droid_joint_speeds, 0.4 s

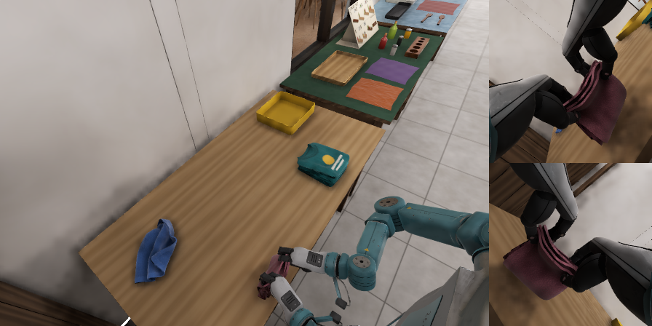R joints 53 23 -76 126 -18 -85 61, 486 -8 929, 57 5 -82, 77 29 56, 9, tips 16 35 123, 21 59 124, 4 59 125. L joints 57 41 -79 135 -14 -79 69, 485 84 928, 57 -5 -82, -77 30 -56, 9, tips 16 -36 123, 21 -59 124, 4 -60 125. Torso joints 268. Base. Camera 367 262 1719, 45 -49 -75, -78 -62 -7

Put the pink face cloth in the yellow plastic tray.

[0.27, 0.01, 0.28, -0.04, 0.50, -0.02, -0.17, 1.00, 0.000, 0.000, 0.000, 0.000, 0.000, 0.000, 0.000, 0.000, 0.000, 0.30, -0.14, 0.25, -0.13, 0.55, -0.05, -0.19, 1.00, 0.000, 0.000, 0.000, 0.000, 0.000, 0.000, 0.000, 0.000, 0.000, -0.002, 0.000, 0.000, 0.000]
